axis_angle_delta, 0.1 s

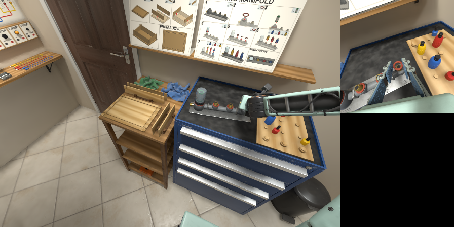R 661 28 95, 79 -3 -62, -4 -100 0, 31. Base. Camera -6 167 607, 63 28 -72, 40 -92 0

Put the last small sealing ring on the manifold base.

position: 0.0 0.0 -0.2; gripper: 2.2
base: 0.0 0.0 0.0
